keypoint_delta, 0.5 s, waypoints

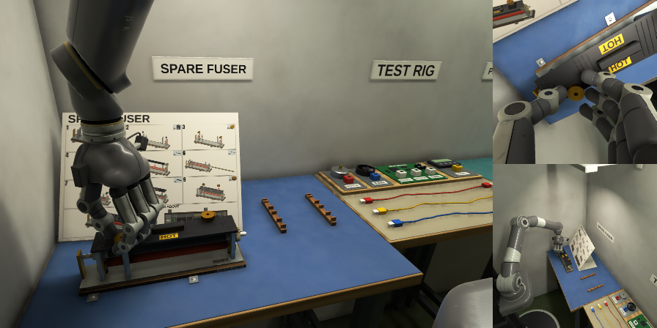R -213 322 430, 0 100 0, 95 0 -30, 26, tips 0 -24 175, 30 18 177, 0 26 179, -30 19 177. Camera 440, 1 39 92, 100 -3 0

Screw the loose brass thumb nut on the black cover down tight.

R500496500508500446492500554t500495500i500509501m500501500r500508501
